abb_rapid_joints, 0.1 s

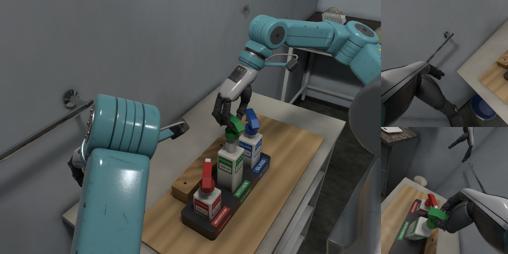R joints 120 37 -83 100 113 -68 -8, 483 -58 283, 0 1 -100, 27 96 1, 16, tips 15 31 124, 22 62 126, 4 63 125. L joints 127 65 -70 111 88 -100 44, 476 317 358, 0 0 -100, -100 0 0, 96, tips 15 12 123, 21 -106 124, 4 -106 125. Torso joints 216. Base. Camera 136 484 764, 53 -58 -62, -76 -65 -4
T_ROB_R: MoveAbsJ [120.0,36.9,-82.6,100.3,113.3,-67.9,-8.0], vmax, fine, tool0;
T_ROB_R: g_MoveTo 16.2;
T_ROB_R: Set_thumb [15.2,31.3,124.1];
T_ROB_R: Set_index [21.5,61.9,125.7];
T_ROB_R: Set_middle [3.8,63.2,124.9];
T_ROB_L: MoveAbsJ [126.9,65.3,-70.1,110.7,88.3,-100.0,44.3], vmax, fine, tool0;
T_ROB_L: g_MoveTo 96.0;
T_ROB_L: Set_thumb [15.2,12.0,123.1];
T_ROB_L: Set_index [21.2,-105.7,124.2];
T_ROB_L: Set_middle [4.1,-106.2,125.3];
Set_torso [216.1];
Set_base [0.0,0.0,0.0];

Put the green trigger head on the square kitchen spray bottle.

T_ROB_R: MoveAbsJ [118.9,37.4,-82.8,101.2,112.4,-66.8,-8.1], vmax, fine, tool0;
T_ROB_R: g_MoveTo 1.6;
T_ROB_R: Set_thumb [18.7,56.4,114.3];
T_ROB_R: Set_index [20.2,43.9,118.7];
T_ROB_R: Set_middle [4.2,54.5,121.2];
Set_base [-0.1,0.0,0.0];
